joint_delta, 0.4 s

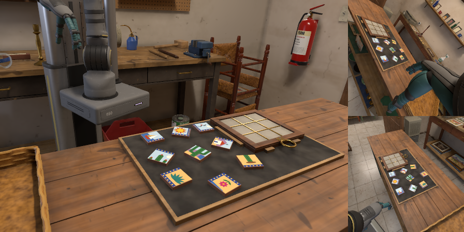R joints 44 -11 -16 101 30 72 -65, 302 -250 260, 0 0 -100, 100 0 0, 81, tips 13 -10 103, 18 89 104, 3 90 105. Torso joints 470. Base. Camera 960 -597 372, -58 71 -41, 76 65 5

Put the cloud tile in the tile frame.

B583596435
